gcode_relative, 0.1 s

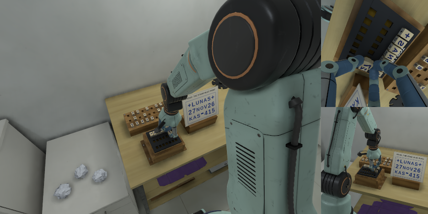R 408 -24 113, 9 0 -100, 100 1 9, 12, tips 0 -30 146, 6 2 147, -6 2 147. Base. Camera 46 177 705, 63 -28 -73, -41 -91 0

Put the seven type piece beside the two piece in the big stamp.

G91 G1 X-0.1 Y-0.6 Z-1.9 A-0.1 B0.5 C0.0 S8.7
